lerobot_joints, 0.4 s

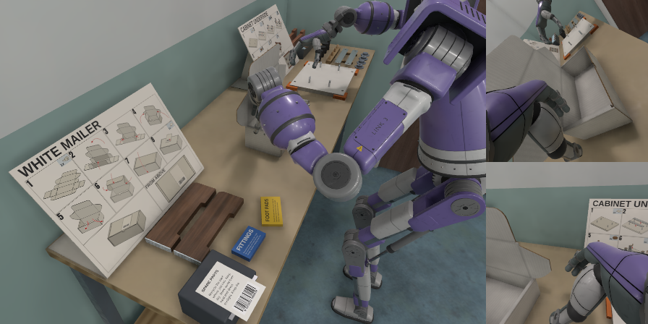R joints 19 71 0 122 78 -46 41, 448 -243 971, 0 57 -82, 100 -1 0, 73, tips 15 3 124, 21 91 125, 4 91 125, -13 91 122. L joints 47 44 -21 117 71 -75 -44, 462 152 923, 25 -1 -97, -20 98 -6, 59, tips 15 -10 124, 21 -84 125, 4 -84 126, -12 -84 121. Torso joints 444. Base. Camera 139 931 1455, 34 -70 -63, -90 -43 -1
{"right_j1.pos": 19.3, "right_j2.pos": 71.5, "right_j3.pos": -0.5, "right_j4.pos": 122.2, "right_j5.pos": 77.6, "right_j6.pos": -46.2, "right_j7.pos": 40.8, "right_grip.pos": 76, "right_thumb_x.pos": 14.8, "right_thumb_y.pos": 2.9, "right_thumb_z.pos": 124.2, "right_index_x.pos": 21.1, "right_index_y.pos": 90.7, "right_index_z.pos": 125.3, "right_middle_x.pos": 3.9, "right_middle_y.pos": 90.7, "right_middle_z.pos": 125.2, "right_ring_x.pos": -12.8, "right_ring_y.pos": 90.9, "right_ring_z.pos": 122.0, "left_j1.pos": 47.2, "left_j2.pos": 43.8, "left_j3.pos": -21.1, "left_j4.pos": 116.8, "left_j5.pos": 70.9, "left_j6.pos": -75.3, "left_j7.pos": -44.2, "left_grip.pos": 61, "left_thumb_x.pos": 14.8, "left_thumb_y.pos": -10.2, "left_thumb_z.pos": 124.4, "left_index_x.pos": 20.8, "left_index_y.pos": -83.8, "left_index_z.pos": 125.5, "left_middle_x.pos": 4.3, "left_middle_y.pos": -83.7, "left_middle_z.pos": 125.8, "left_ring_x.pos": -12.1, "left_ring_y.pos": -84.4, "left_ring_z.pos": 121.3, "t1.pos": 443.9, "forward.pos": 0.0, "left.pos": 0.0, "turn_left.pos": 0.0}

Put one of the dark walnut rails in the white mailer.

{"right_j1.pos": 19.3, "right_j2.pos": 71.5, "right_j3.pos": -0.4, "right_j4.pos": 122.2, "right_j5.pos": 77.6, "right_j6.pos": -46.2, "right_j7.pos": 40.9, "right_grip.pos": 76, "right_thumb_x.pos": 14.8, "right_thumb_y.pos": 3.0, "right_thumb_z.pos": 124.2, "right_index_x.pos": 21.1, "right_index_y.pos": 91.1, "right_index_z.pos": 125.4, "right_middle_x.pos": 3.9, "right_middle_y.pos": 90.7, "right_middle_z.pos": 125.1, "right_ring_x.pos": -12.8, "right_ring_y.pos": 91.0, "right_ring_z.pos": 122.0, "left_j1.pos": 39.4, "left_j2.pos": 46.7, "left_j3.pos": -14.4, "left_j4.pos": 121.1, "left_j5.pos": 64.6, "left_j6.pos": -71.9, "left_j7.pos": -27.4, "left_grip.pos": 77, "left_thumb_x.pos": 14.8, "left_thumb_y.pos": -1.9, "left_thumb_z.pos": 124.3, "left_index_x.pos": 20.8, "left_index_y.pos": -91.5, "left_index_z.pos": 125.4, "left_middle_x.pos": 3.6, "left_middle_y.pos": -91.0, "left_middle_z.pos": 125.7, "left_ring_x.pos": -12.1, "left_ring_y.pos": -91.6, "left_ring_z.pos": 121.2, "t1.pos": 443.9, "forward.pos": 0.0, "left.pos": 0.0, "turn_left.pos": 0.0}
